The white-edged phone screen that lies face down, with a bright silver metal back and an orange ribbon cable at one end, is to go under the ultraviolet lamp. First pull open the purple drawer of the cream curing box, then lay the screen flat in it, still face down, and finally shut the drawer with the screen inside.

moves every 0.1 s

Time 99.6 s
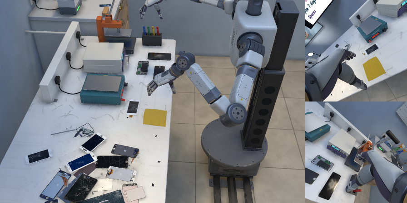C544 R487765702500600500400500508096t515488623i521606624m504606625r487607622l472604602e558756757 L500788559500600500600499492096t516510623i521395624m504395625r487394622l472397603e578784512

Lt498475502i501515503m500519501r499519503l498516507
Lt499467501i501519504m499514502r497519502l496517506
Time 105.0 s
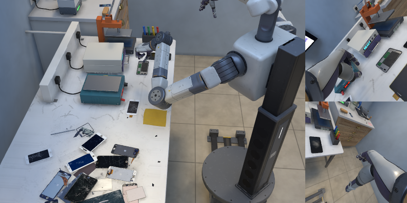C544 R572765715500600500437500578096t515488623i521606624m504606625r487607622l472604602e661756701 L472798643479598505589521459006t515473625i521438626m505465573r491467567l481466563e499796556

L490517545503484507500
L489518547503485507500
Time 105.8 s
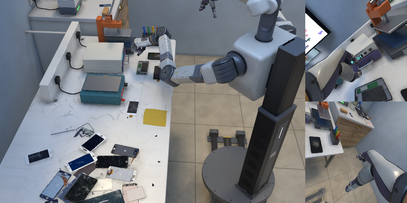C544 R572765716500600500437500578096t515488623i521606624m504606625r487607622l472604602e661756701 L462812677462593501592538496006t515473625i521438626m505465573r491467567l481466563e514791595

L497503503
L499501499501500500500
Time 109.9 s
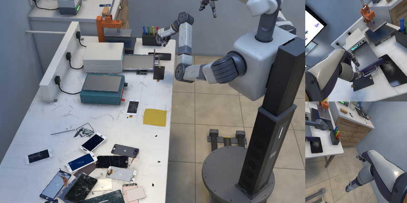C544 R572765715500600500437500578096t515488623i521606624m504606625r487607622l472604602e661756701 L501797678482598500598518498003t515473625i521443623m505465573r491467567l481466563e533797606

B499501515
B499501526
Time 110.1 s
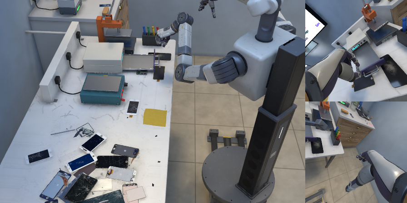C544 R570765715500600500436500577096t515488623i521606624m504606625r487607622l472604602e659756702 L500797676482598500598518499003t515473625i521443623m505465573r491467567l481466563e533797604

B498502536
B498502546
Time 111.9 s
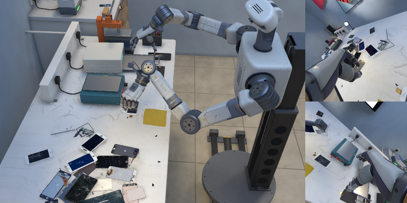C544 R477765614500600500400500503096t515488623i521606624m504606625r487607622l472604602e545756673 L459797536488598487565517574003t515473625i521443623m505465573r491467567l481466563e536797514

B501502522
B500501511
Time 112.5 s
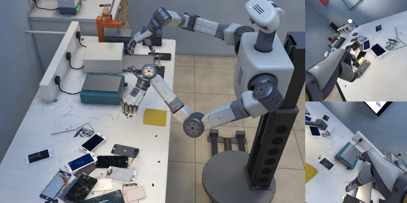C544 R475765608500600500400500499096t515488623i521606624m504606625r487607622l472604602e540756670 L461797530489598486562518576003t515473625i521443623m505465573r491467567l481466563e537797510

hold
hold
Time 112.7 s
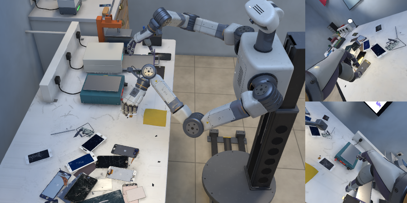C544 R475765608500600500400500499096t515488623i521606624m504606625r487607622l472604602e540756670 L460797529489598486562518576003t515473625i521443623m505465573r491467567l481466563e537797510

hold
hold
L499501498i500496501m500500502r499500504l501500502
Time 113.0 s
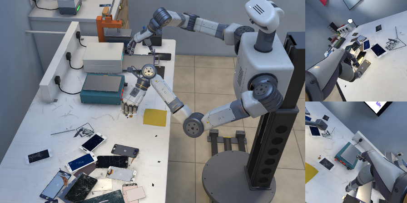C544 R475765608500600500400500498096t515488623i521606624m504606625r487607622l472604602e540756670 L461797529489598486562518576003t515473625i521443623m505465573r491467567l481466563e537797510

L498508485501498500500t500511500i500479503m499481541r498484541l498490532e499501484
L496515471502497499500t500517499i500474502m499455551r496456554l493459547e501504473
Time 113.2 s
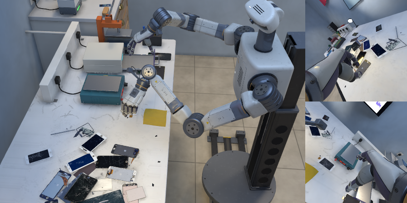C544 R475765608500600500400500498096t515488623i521606624m504606625r487607622l472604602e540756669 L460798528489598487562517577010t515475625i521436625m505464586r490467581l481467573e537797508

L494518459503495499500m499461537r497451540l491452537e503506471
L493517455504493498500t500508500m500477511l495466512
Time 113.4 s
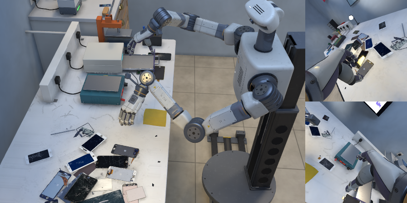C544 R475765608500600500400500498096t515488623i521606624m504606625r487607622l472604602e540756670 L459802520490599488559515579048t515487624i521419626m504429622r488430620l474431610e538798502

L493511453505489497500m500488503r500486502l500486500
L493506455507486497500t500501500l500492499
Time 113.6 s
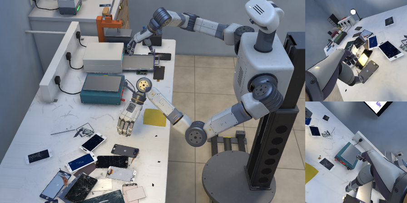C544 R475765608500600500400500498096t515488623i521606624m504606625r487607622l472604602e540756669 L458805510493599491554511584055t515490625i521417625m504423624r487418621l473420610e538799498

L493504455508484497500
L493507455508484496500
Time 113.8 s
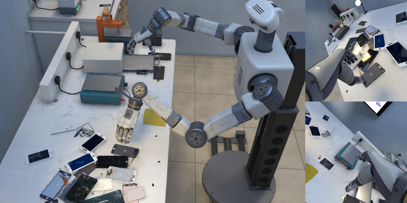C544 R475765608500600500400500498096t515488623i521606624m504606625r487607622l472604602e540756670 L456805501496600496544505590057t515490624i521417625m504417625r488416622l473415609e537797495

L493511454508485496500
L494515456508486497500
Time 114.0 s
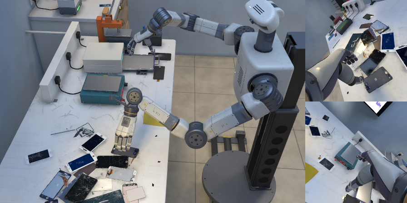C544 R475765608500600500400500498096t515488623i521606624m504606625r487607622l472604602e540756670 L455807492499600502534498594058t515490624i521417625m504417625r488416622l472414609e536796493

L494520456505489498500
L494523457503492499500
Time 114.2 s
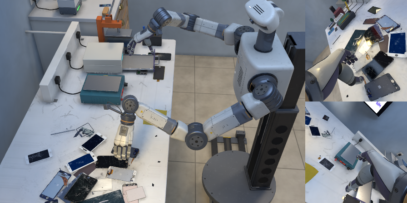C544 R475765608500600500400500498096t515488623i521606624m504606625r487607622l472604602e540756670 L454811483500600507526494596058t515490624i521417625m504417625r488416622l472414609e536795490

L495523462502495499500
L496520469502497499500
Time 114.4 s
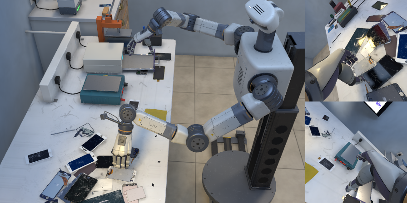C544 R475765608500600500400500498096t515488623i521606624m504606625r487607622l472604602e540756670 L453816475501600509522492597058t515490624i521417625m504417625r488416622l472414609e537794487

L497512482
hold
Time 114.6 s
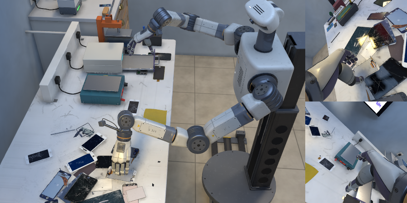C544 R475765608500600500400500498096t515488623i521606624m504606625r487607622l472604602e540756670 L452819470501600510521490597058t515490624i521417625m504417625r488416622l472414609e537794485

hold
hold
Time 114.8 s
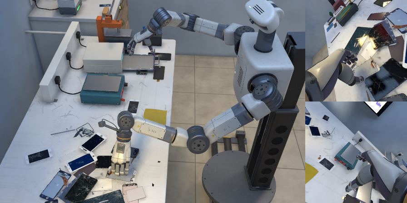C544 R475765608500600500400500498096t515488623i521606624m504606625r487607622l472604602e540756670 L452819470501600510521490597058t515490624i521417625m504417625r488416622l472414609e537794485

hold
hold
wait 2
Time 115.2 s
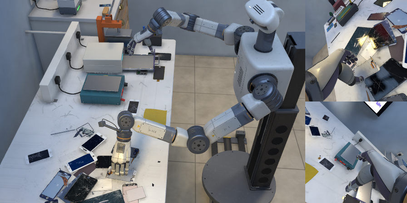C544 R475765608500600500400500498096t515488623i521606624m504606625r487607622l472604602e540756669 L452819470501600509521491597058t515490624i521417625m504417625r488416622l472414609e537794485

L500513499499499500500e503503497
L500526499498499501500
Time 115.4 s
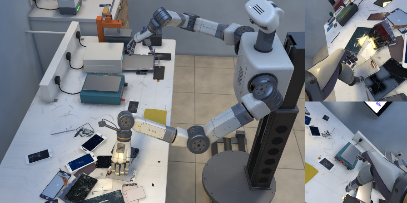C544 R475765608500600500400500498096t515488623i521606624m504606625r487607622l472604602e540756669 L452820470501600509521491597058t515490624i521417625m504417625r488416622l472414609e537794485

L501531499
L500525501
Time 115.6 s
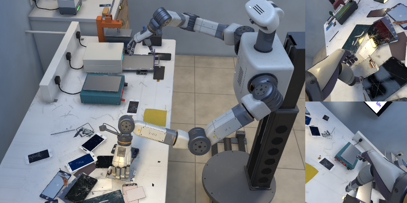C544 R475765608500600500400500498096t515488623i521606624m504606625r487607622l472604602e540756669 L452827470500600508520493598058t515490624i521417625m504417625r488416622l472414609e539797485

L500518501
L500511501
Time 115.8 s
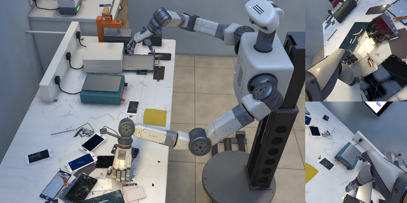C544 R475765608500600500400500498096t515488623i521606624m504606625r487607622l472604602e540756669 L452831470500600508520492598058t515490624i521417625m504417625r488416622l472414609e539798486

L500505501
hold
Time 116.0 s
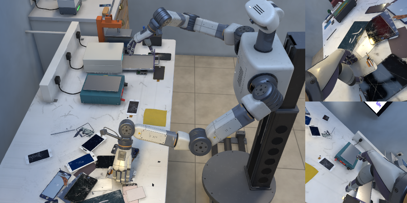C544 R475765608500600500400500498096t515488623i521606624m504606625r487607622l472604602e540756669 L452832470500600508520493598058t515490624i521417625m504417625r488416622l472414609e540798486

L500501500
hold
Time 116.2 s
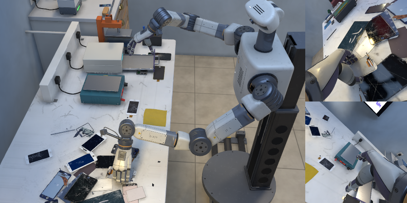C544 R475765608500600500400500498096t515488623i521606624m504606625r487607622l472604602e540756669 L452832470500600507520493598058t515490624i521416625m504417625r488416622l472414609e540798486

hold
Lt500493500i500505500r500505500l500504500
hold
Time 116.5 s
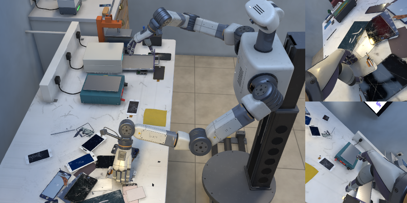C544 R475765608500600500400500498096t515488623i521606624m504606625r487607622l472604602e540756669 L452832470500600507520493598056t515489624i521417625m504417625r488417622l472416609e540798486

Lt500498500i500501500r500505500l500505500
Lt501495500i500502500m500502500
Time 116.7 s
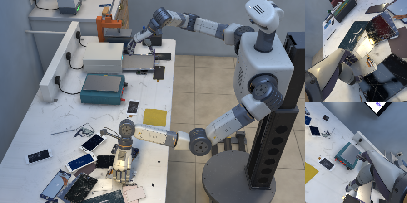C544 R475765608500600500400500498096t515488623i521606624m504606625r487607622l472604602e540756669 L452832470500600507520493598054t515486624i521418625m504417625r488421622l472420609e540798486

Lt501494500i500503500
Lt501493500i500504500m500503500r500502500l500501500
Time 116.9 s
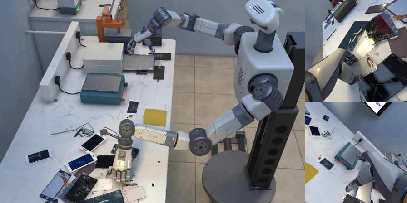C544 R475765608500600500400500498096t515488623i521606624m504606625r487607622l472604602e540756669 L452832470500600508520493598050t515484624i521419625m504418625r488422622l472421609e540798486

L500500500t500494500i500505500m500503500r500503500l500502500
Lt500494499m500503500l500502500
L500500500t500493499i500505500m500503500r500502499
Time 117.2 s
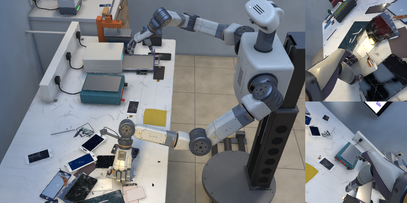C544 R475765608500600500400500498096t515488623i521606624m504606625r487607622l472604602e540756669 L452832470500600508520493598048t515483625i521421626m504419625r488423622l472422609e540798486

L500500500t501491499
L500499500i500504499m500503499
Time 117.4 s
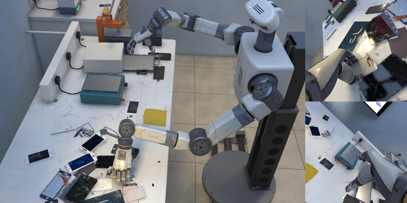C544 R475765608500600500400500498096t515488623i521606624m504606625r487607622l472604602e540756670 L452832470500600507520493598047t515483624i521422626m504420625r488424621l472422609e540798486

L500498500t501490498i500504499r500501500
L499495499t501489498m500504499r500501500
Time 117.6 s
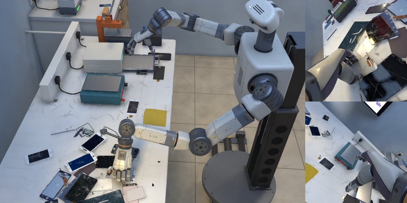C544 R475765608500600500400500498096t515488623i521606624m504606625r487607622l472604602e540756670 L452832470500600508520493598047t515482624i521422625m504419625r488424621l472423609e540798486

L499490499t501488498i499506500
L500486499r500501500
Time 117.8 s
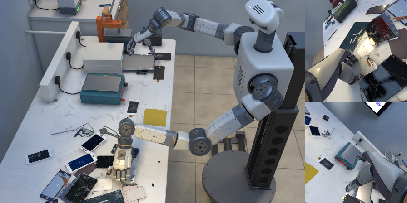C544 R475765608500600500400500498096t515488623i521606624m504606625r487607622l472604602e540756669 L452830470500600508520493598047t515482624i521421625m504419625r488425621l472423609e539798485

L500483499
L500485499
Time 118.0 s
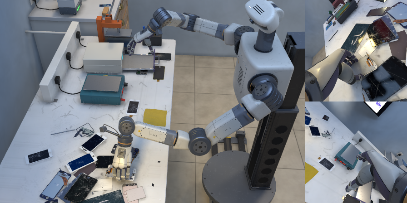C544 R475765608500600500400500498096t515488623i521606624m504606625r487607622l472604602e540756669 L452827470500600508520493598047t515482624i521422626m504419625r488426621l472423609e539797485

hold
L500498500
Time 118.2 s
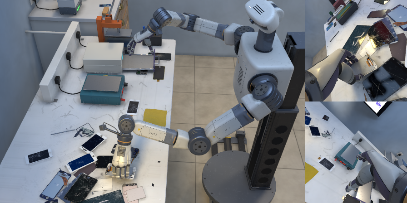C544 R475765608500600500400500498096t515488623i521606624m504606625r487607622l472604602e540756669 L452825470500600508520493598046t515482624i521422626m504419625r488426621l472423609e538796485

hold
hold
L498483495498505500500
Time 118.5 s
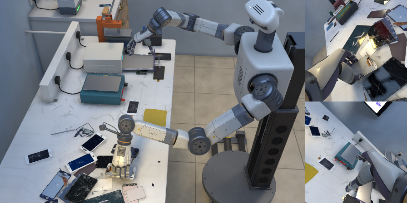C544 R475765608500600500400500498096t515488623i521606624m504606625r487607622l472604602e540756669 L452825470500600508520493598046t515482624i521422626m504419625r488426621l472423609e538796485

L496465490497511500500
L494450484495517501500
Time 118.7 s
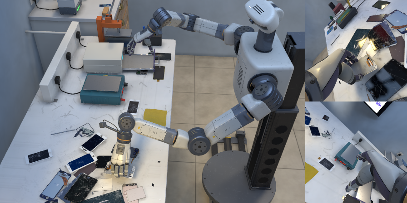C544 R474765608500600500400500498096t515488623i521606624m504606625r487607622l472604602e540756669 L451818468501600505527495596046t515482624i521422626m504419625r488426621l472423609e537794483

L494448483495520501500
L494462485496523501500
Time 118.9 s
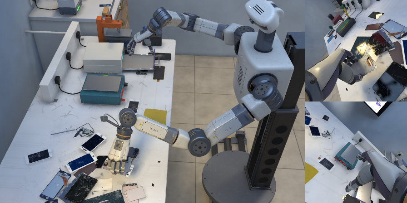C544 R475765608500600500400500498096t515488623i521606624m504606625r487607622l472604602e540756669 L450807464500600502540498592046t515482624i521422626m504419625r488426621l472423609e537792479

L496481489498526501500
L497495492500528500500
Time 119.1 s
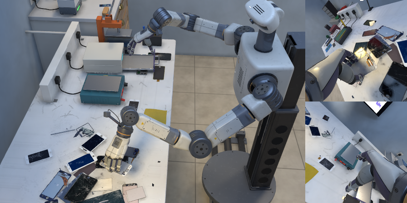C544 R475765608500600500400500498096t515488623i521606624m504606625r487607622l472604602e540756670 L449803462500600500556500583046t515482624i521422626m504419625r488426621l472423609e538791475

L497496492500529500500e512503477
L497496491500529501500
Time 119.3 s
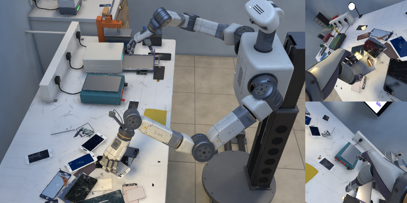C544 R475765608500600500400500498096t515488623i521606624m504606625r487607622l472604602e540756669 L448802460501600500572500570046t515482624i521422626m504419625r488426621l472423609e540792471

L498497491500529501500
L497497491501528500500
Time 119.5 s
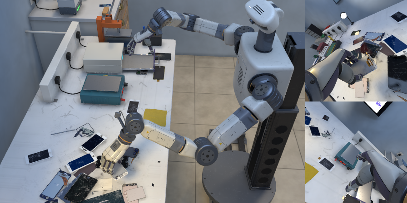C544 R475765608500600500400500498096t515488623i521606624m504606625r487607622l472604602e540756669 L448801458500600500585500553046t515482624i521422626m504419625r488426621l472423609e542792466

L497497492501528500500
L497497491501529501500
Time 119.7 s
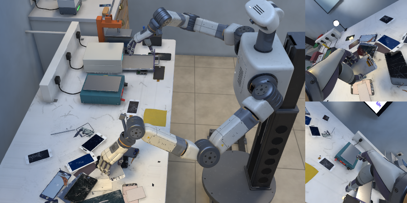C544 R475765608500600500400500498096t515488623i521606624m504606625r487607622l472604602e540756669 L447801457501600500594499535046t515482624i521422626m504419625r488426621l472423609e543791463

L497498491501528501500
L497497491501528501500
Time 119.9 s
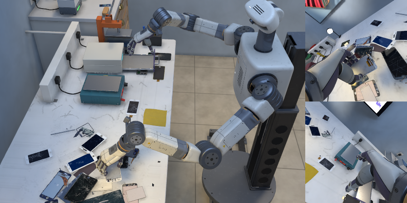C544 R475765608500600500400500498096t515488623i521606624m504606625r487607622l472604602e540756669 L447800455500600501599500516046t515482624i521422626m504419625r488426621l472423609e544789460

L497497491501529500500
L497497492500529500500
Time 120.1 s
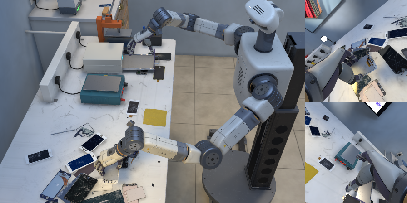C544 R475765608500600500400500498096t515488623i521606624m504606625r487607622l472604602e540756669 L446800453500600502600500495046t515482624i521422626m504419625r488426621l472423609e543786458

L497497492500527501500
L498498495500517501500
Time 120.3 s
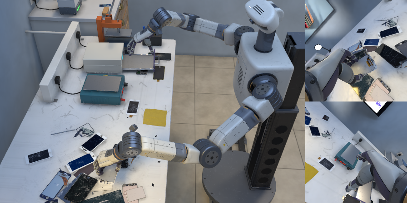C544 R475765608500600500400500498096t515488623i521606624m504606625r487607622l472604602e540756669 L445799452501600502597500476046t515482624i521422626m504419625r488426621l472423609e542782457

L499500498500507500500
L500500501500501500500
